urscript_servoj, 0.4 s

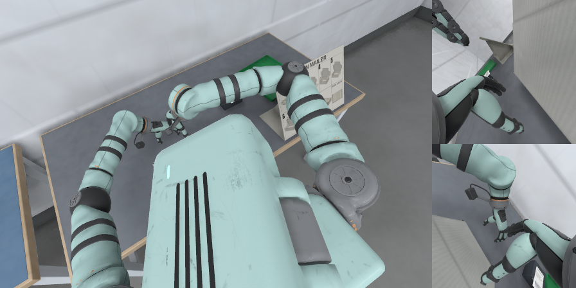R joints 92 43 -72 105 94 -93 98, 491 -20 273, -11 -2 -99, 96 24 -11, 81, tips 13 -10 103, 18 89 104, 3 90 105. L joints 70 25 -53 53 121 -75 -39, 580 15 145, 1 -10 -99, -4 99 -10, 68, tips 12 1 105, 18 -80 106, 4 -80 105. Torso joints 282. Base. Camera 42 44 842, 49 -22 -84, -47 -88 -5
servoj([1.6043, 0.7508, -1.2645, 1.8391, 1.6334, -1.6253, 1.7133]) # right
rq_move(0) # right
set_thumb([0.013, -0.010, 0.103]) # right
set_index([0.018, 0.089, 0.104]) # right
set_middle([0.003, 0.090, 0.105]) # right
servoj([1.2299, 0.4308, -0.9209, 0.9217, 2.1153, -1.3162, -0.6831]) # left
rq_move(39) # left
set_thumb([0.012, 0.001, 0.105]) # left
set_index([0.018, -0.080, 0.106]) # left
set_middle([0.004, -0.080, 0.105]) # left
set_torso([0.282])
set_base([0.000, 0.000, 0.0000])

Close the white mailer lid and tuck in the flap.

servoj([1.4851, 0.7626, -1.3900, 2.2321, 1.2328, -1.7566, 2.1613]) # right
set_middle([0.003, 0.089, 0.106]) # right
servoj([1.2161, 0.4357, -0.9233, 0.9403, 2.1048, -1.3046, -0.6818]) # left
set_torso([0.281])
set_base([0.000, 0.000, 0.0002])
